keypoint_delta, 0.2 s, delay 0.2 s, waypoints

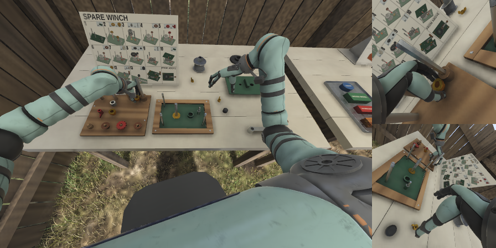R 167 382 402, 0 100 0, -95 0 32, 81, tips 13 -10 103, 18 89 104, 3 90 105. L -226 467 416, 0 100 0, -15 0 -99, 37, tips 13 -15 105, 20 -64 105, 5 -64 105. Base. Camera 499, 3 87 50, 100 -4 0

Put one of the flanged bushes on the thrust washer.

R500500500 L500500500502500515498500485t500492500i500507500m500508500 B500500500
